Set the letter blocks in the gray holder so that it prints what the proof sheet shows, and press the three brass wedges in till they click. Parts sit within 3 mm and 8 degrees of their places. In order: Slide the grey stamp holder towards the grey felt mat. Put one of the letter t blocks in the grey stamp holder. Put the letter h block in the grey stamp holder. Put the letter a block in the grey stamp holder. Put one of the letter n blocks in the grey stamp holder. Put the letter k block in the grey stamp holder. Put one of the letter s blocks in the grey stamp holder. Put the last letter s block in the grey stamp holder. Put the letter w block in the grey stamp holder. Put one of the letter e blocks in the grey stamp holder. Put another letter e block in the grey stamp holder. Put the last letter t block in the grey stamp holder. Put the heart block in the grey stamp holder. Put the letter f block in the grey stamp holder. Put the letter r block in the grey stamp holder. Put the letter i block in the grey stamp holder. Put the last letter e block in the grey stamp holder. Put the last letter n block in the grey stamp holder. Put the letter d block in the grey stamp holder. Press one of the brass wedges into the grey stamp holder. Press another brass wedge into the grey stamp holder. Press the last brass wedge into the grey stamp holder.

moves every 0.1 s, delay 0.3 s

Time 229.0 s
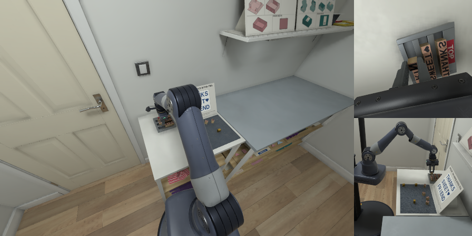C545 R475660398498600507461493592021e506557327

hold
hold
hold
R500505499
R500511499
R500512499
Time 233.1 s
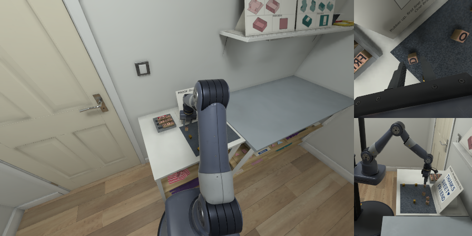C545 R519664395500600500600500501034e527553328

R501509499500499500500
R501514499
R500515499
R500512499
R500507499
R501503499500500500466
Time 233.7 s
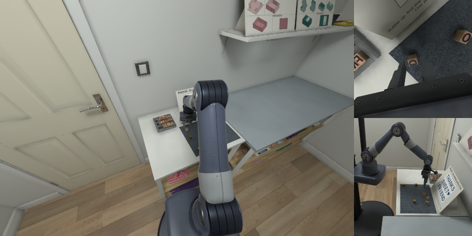C545 R520669394500600500600500501034e526555331

hold
hold
hold
hold
hold
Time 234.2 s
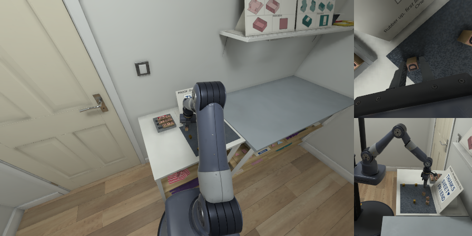C545 R520671394500600500600500501021e526556332

R500490499
R500473499
R491464499501490500500
R475467499501472500500
R464478500501459500500
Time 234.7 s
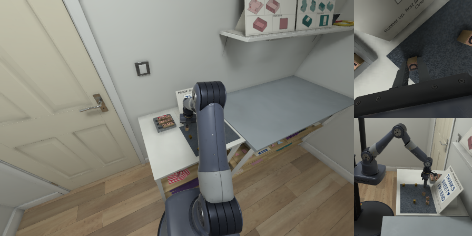C545 R520668394500600500600500501021e527553329

R461489500501454500500
R462497500502452500500
R464500501503452499500
R465500500503453499500
R464500500502452499500
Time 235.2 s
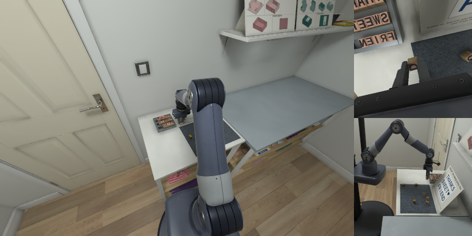C545 R504656395499600502579500561021e519551325

R463501500502452499500
R460503500503452499500
R463505500503459499500
R469507500502470499500
R479506500501482499500
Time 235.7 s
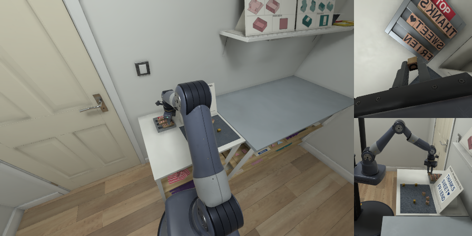C545 R483657395498600505500495600021e509554326

R491503499501492500500
R499500499
hold
hold
R501505499
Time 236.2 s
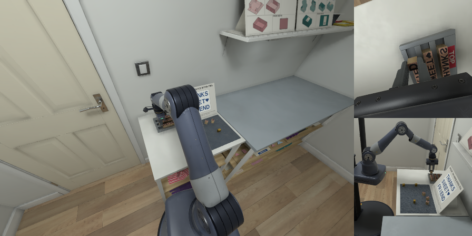C545 R471660396497600506461493592021e504557327

R501512500500501500500
R501513500
R501509499
R501506499
R501504499
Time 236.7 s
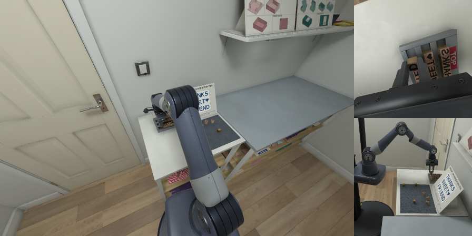C545 R471664396497600506462493592021e504559328

R502502498
R502501497
R502503499497500498500
R502506501493500497500
R502507501494500498500
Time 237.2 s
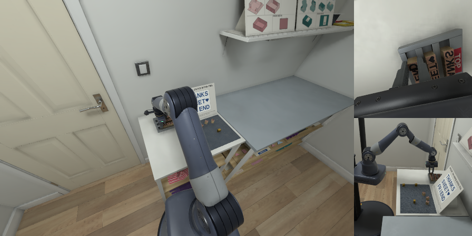C545 R472667396497600506462493592021e503560329

R502504500
R502501499
hold
hold
R502500500500500499510
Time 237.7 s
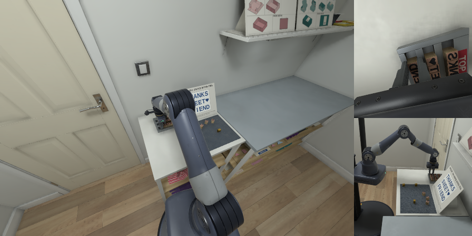C545 R472669396500600500462500592021e502564332

R501500500500500499508
R501500499
hold
R502491499500499500505
R504477498
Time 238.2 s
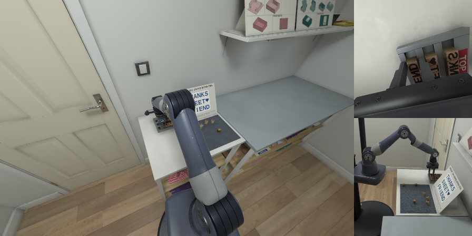C545 R472669396500600500462501592029e502564332

R517472493501498501500
R537478484501497501500
R551489478500495500500
R556497477499493499500
R557501476500493499500
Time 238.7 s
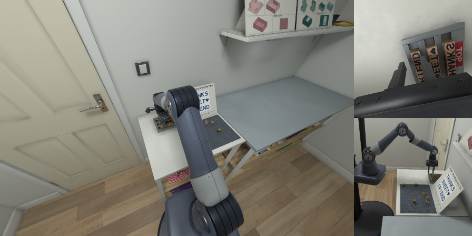C545 R480660393500600500459499591034e508555327

R557502476500494500500
R556503476500495500500
R550505479
R541506483
R530508487
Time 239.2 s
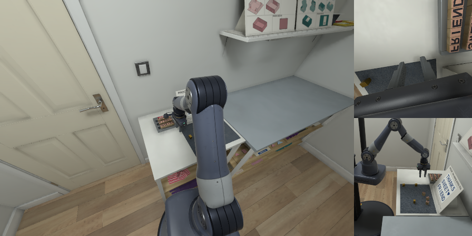C545 R510660380499600500448499586034e523545319

R518506492500501499500
R508503496
hold
hold
hold
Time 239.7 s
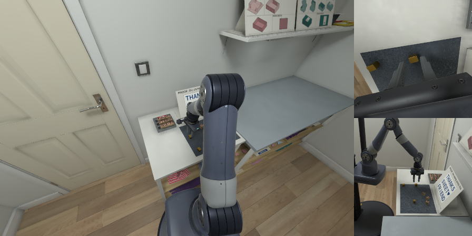C545 R524664374500600500449500586034e529543317

hold
hold
R499500500
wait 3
R500506500
R500513500
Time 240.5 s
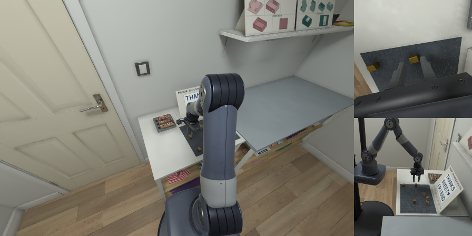C545 R524664374500600500449500586034e529543317

R500515500
R501513499
R501510500
R500506499500500500466
R500502500
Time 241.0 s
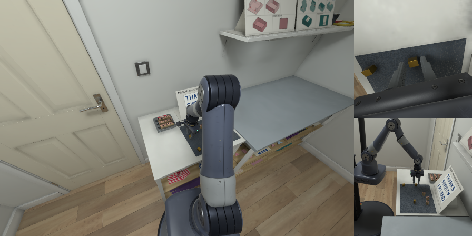C545 R524670374500600500449500586034e528546321

hold
hold
hold
hold
R501497499
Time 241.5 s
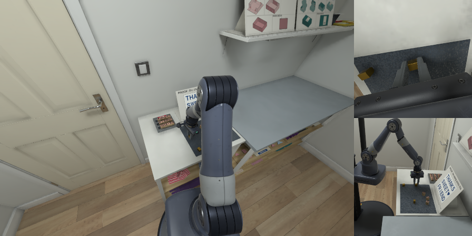C545 R524672375500600500449500586021e528547322

R500485499
R498471500
R487465507
R474468514500499501500
R461479522
R453492527501501501500
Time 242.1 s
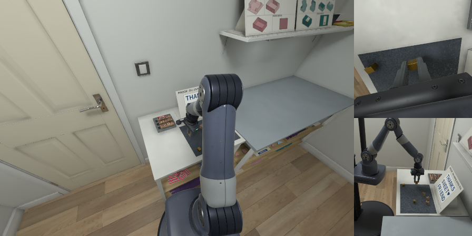C545 R521662376500600500449500586021e528543317

R450499529502503501500
R450500529502504501500
R450500528502505501500
R448500529502506502500
R450500529502506502500
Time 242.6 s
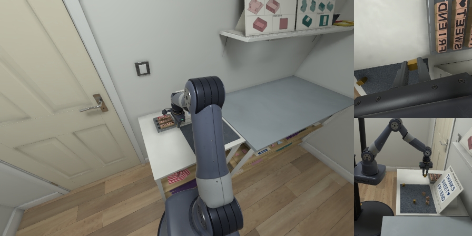C545 R494656392499600502452498588021e517549323

R451500529502505502500
R455502526502504501500
R462504521502503501500
R472506516
R481506511
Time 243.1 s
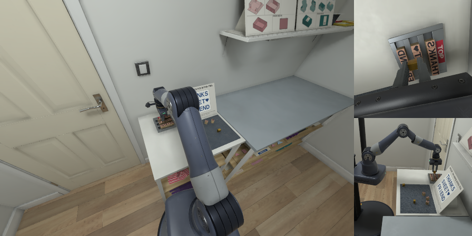C545 R469657407498600505460495592021e503565333

R490504506
hold
hold
hold
hold
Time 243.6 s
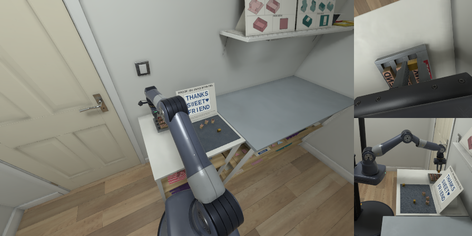C545 R460660412498600506461493592021e497575337

hold
R502498499
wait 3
R501506500
R501512500
R501513500
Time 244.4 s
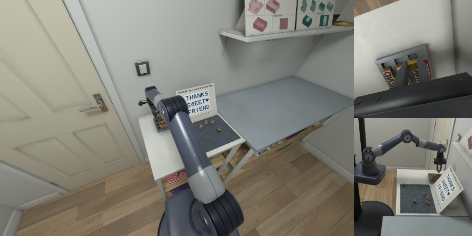C545 R460660412498600506461493592021e498574336

R501509500
R501506499
R501503499
R501501498
R502501498
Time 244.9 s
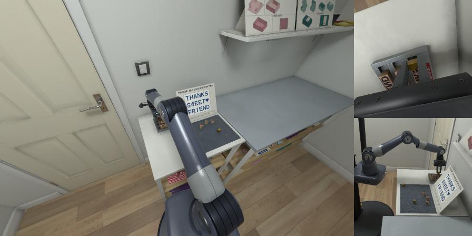C545 R460666412498600506461493592021e497577338

R501502499497500499500
R500505501494500498500
R501507500495500498500
R501504500
hold
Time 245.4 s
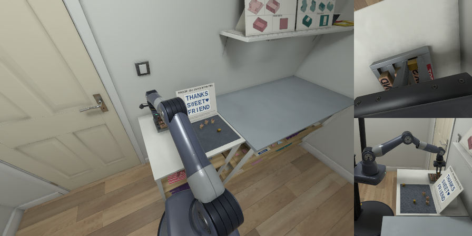C545 R460667412499600503461497592021e496581340

R501500499
hold
hold
R501504499
R501507499
R501510499
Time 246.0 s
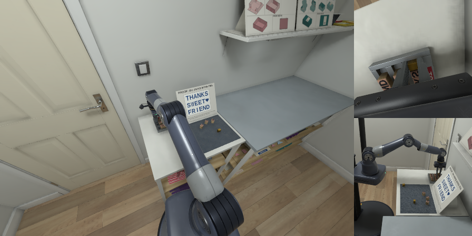C545 R460669412500600500461500592021e496583340

R501512499
R502512499
R502511499
R502507499
R502503499
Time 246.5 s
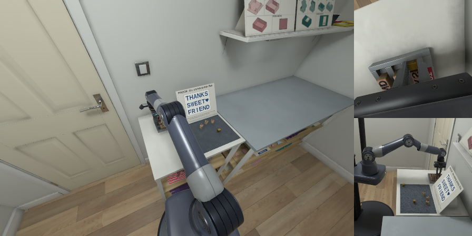C545 R460670413500600501461499592021e495584341

R502502499
hold
hold
R502500499
R502499499
R502498499
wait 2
R502500499
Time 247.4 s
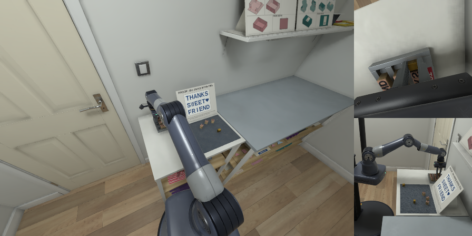C545 R460669412500600500461500592021e496583340

R502502499500500500510
R502502499499500500508
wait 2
R501496499501500500506
R502484499
R505471496500499500500
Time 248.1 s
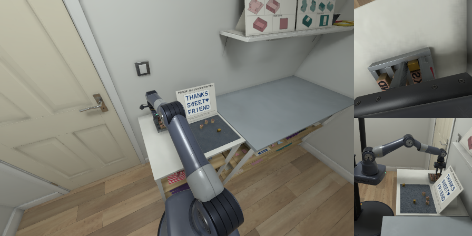C545 R460670412500600499461501592029e496584341

R521471483500497500500
R538480469500496500500
R548490461500494500500
R549498460500492500500
R550501459499491500500
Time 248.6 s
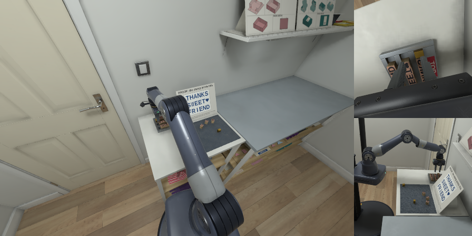C545 R469659405500600500458500591035e502568334

R550501459499491500500
R550501458500491499500
R550501458500491499500
R549501460499492500500
R549501460499494500500
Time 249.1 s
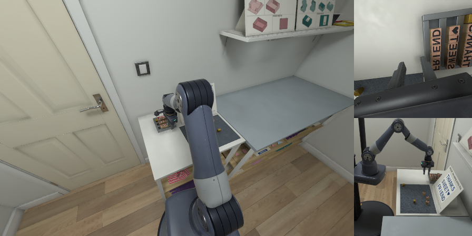C545 R495659383500600501444499583035e516547320

R550501459500496499500
R549502460500497499500
R545503463499500499500
R541505467499503499500
R531507475500503499500
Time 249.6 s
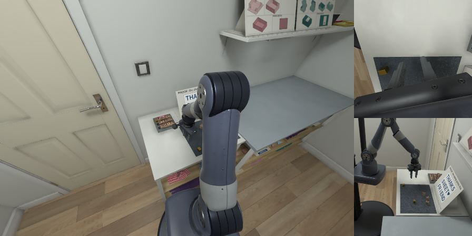C545 R522660361499600500435499576035e529537307

R521508482500503500500
R511505491
hold
hold
R500500500
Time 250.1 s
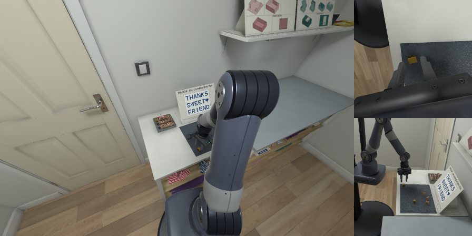C545 R536663349499600500439499579035e535534302

hold
hold
R500500500
R499501500
hold
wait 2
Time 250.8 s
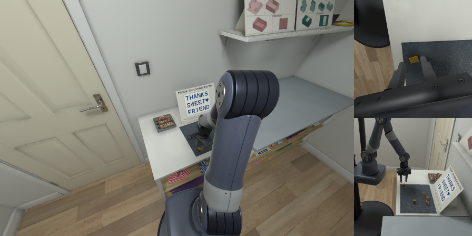C545 R536664349500600500439500579035e535535303

R500506500
R500513500
R500515500
R501514500
R501510500
R500505500500500500465
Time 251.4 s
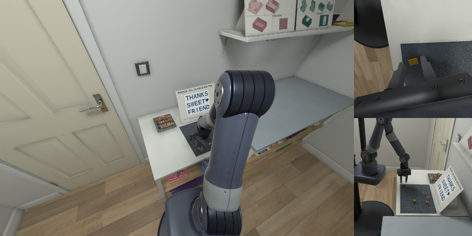C545 R536668349500600500439500579035e535537307

R500502500
hold
hold
hold
hold
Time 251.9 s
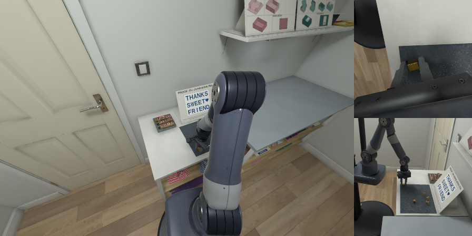C545 R536672349500600500439500579021e535538310

R500497499
R500485499
R498471501
R487465509501499500500
R474468519501498500500
R461479529
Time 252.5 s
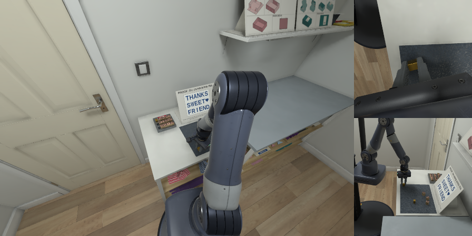C545 R536667349500600500439500579021e535535304

R455493533500500501500
R451499536501502501500
R450500536502505502500
R451501536502507502500
R452501535502508502500
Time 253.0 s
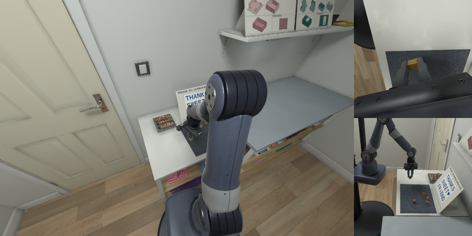C545 R518656363500600501438499578021e526537306

R451500536502509502500
R451500536502509502500
R453500535501509502500
R453501535501509501500
R457503532502507501500
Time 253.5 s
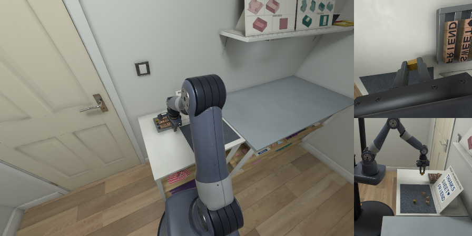C545 R488656385498600504451495587021e513547319

R461504528502505501500
R472505520
R482507514501501501500
R491504507
hold
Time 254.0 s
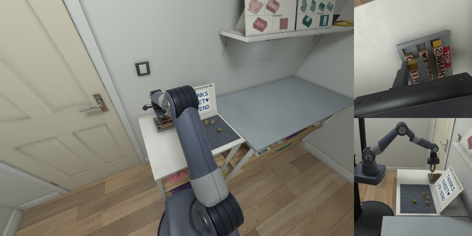C545 R467658400498600506461494592021e501562330

hold
hold
hold
hold
hold
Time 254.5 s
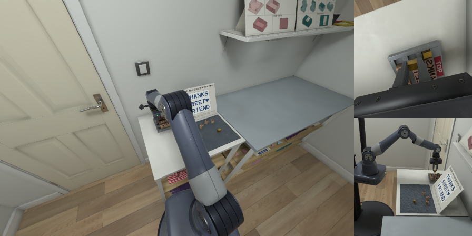C545 R463660403497600507461493592021e500565331

R502498499
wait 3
R501506500
R501512500
R502513499
R502510498
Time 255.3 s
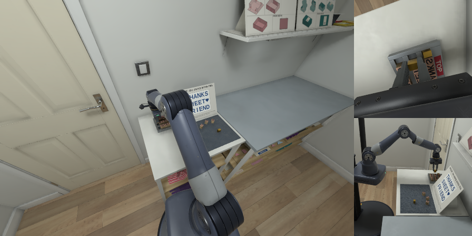C545 R464661403497600507461493592021e500565332

R501507499
R500503500
R501501498
R502500497499500500500
R501502499496500499500
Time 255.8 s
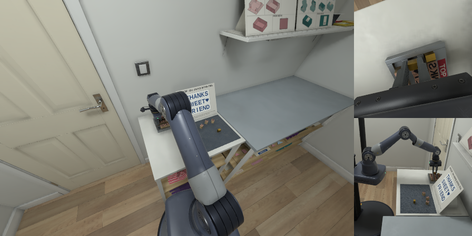C545 R464667403497600507461493592021e499567333

R500506500494500497500
R500507500495500498500
R501504500
hold
hold
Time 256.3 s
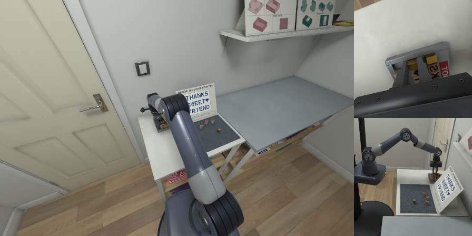C545 R464669403500600500461500592021e498572335

R501504499
R501507499
R501510499
R501512499
R502512499
R502511499
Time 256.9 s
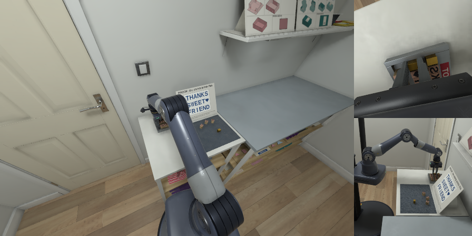C545 R463669404500600500461500592021e498573336

R502507499
R502503499
R502502499
hold
hold
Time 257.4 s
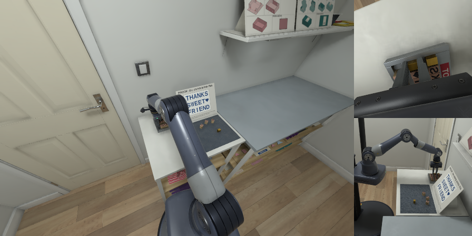C545 R464669404500600500461500592021e498573336

R502500499
R502499499
R502498499
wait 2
R502500499
R502502499500500500510
R502502499500500500508
R501501500
hold
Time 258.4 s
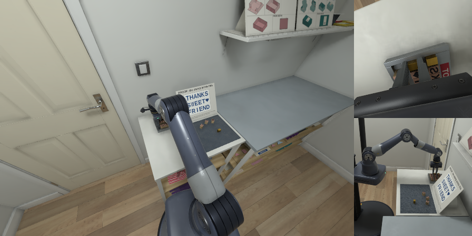C545 R464670403500600500461500592025e498573336

R501497499500500500506
R502483499500501500500
R508470498500503500500
R529471496500509500500
R550481494500516500500
